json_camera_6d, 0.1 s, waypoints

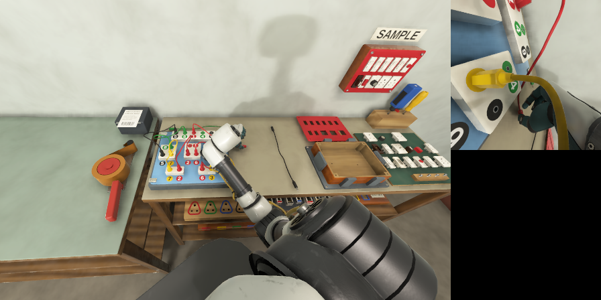R 66 -25 747, 51 43 74, -26 -75 61, 4, tips 15 33 124, 15 61 126, 7 43 74, -10 40 66, -21 39 60. Base. Head -38 46. Camera 578, 5 -64 -77
{"arm": {"position": [0.066, -0.025, 0.747], "rotation": [-0.819, 0.503, 0.274, -0.256, -0.749, 0.611], "gripper": 0.004, "thumb": [0.015, 0.033, 0.124], "index": [0.015, 0.061, 0.126], "middle": [0.007, 0.043, 0.074], "ring": [-0.010, 0.040, 0.066], "little": [-0.021, 0.039, 0.060]}, "base": [0.000, 0.000, 0.000], "head": [-0.662, 0.806]}

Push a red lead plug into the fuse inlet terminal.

{"arm": {"position": [0.064, -0.022, 0.749], "rotation": [-0.820, 0.503, 0.274, -0.256, -0.749, 0.611], "gripper": 0.004, "thumb": [0.015, 0.033, 0.125], "index": [0.015, 0.061, 0.126], "middle": [0.007, 0.043, 0.074], "ring": [-0.010, 0.040, 0.066], "little": [-0.021, 0.039, 0.060]}, "base": [0.000, 0.000, 0.001], "head": [-0.659, 0.806]}
